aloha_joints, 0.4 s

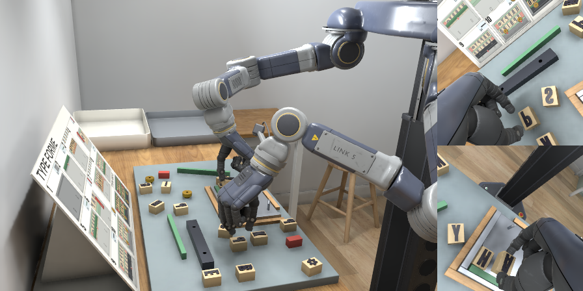R joints 9 76 -84 63 94 -102 -125, 472 -40 81, 24 0 -97, -97 1 -24, 15, tips 15 27 124, 16 69 125, 6 45 63, -10 43 56, -22 42 51. L joints 47 50 -72 98 33 -86 36, 519 191 79, -14 0 -99, -99 0 14, 10, tips 15 -29 125, 15 -64 125, 7 -44 74, -10 -40 66, -21 -39 59. Torso joints 586. Base. Camera 756 858 518, -25 -90 -35, -97 26 3
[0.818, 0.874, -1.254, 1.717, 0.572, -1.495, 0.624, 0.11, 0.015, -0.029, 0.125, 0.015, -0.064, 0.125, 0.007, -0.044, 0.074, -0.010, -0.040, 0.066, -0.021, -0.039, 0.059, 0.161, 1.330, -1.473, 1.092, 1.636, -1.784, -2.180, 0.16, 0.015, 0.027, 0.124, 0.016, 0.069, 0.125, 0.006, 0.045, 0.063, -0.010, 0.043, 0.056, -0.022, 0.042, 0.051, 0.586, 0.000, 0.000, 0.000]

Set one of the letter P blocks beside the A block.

[0.834, 0.824, -1.287, 1.689, 0.529, -1.441, 0.610, 0.25, 0.015, -0.020, 0.124, 0.015, -0.073, 0.125, 0.007, -0.044, 0.075, -0.010, -0.040, 0.066, -0.021, -0.039, 0.060, 0.136, 1.303, -1.481, 1.024, 1.627, -1.782, -2.223, 0.00, 0.016, 0.037, 0.122, 0.017, 0.057, 0.122, 0.006, 0.044, 0.063, -0.011, 0.043, 0.055, -0.022, 0.042, 0.051, 0.586, 0.000, 0.000, 0.000]
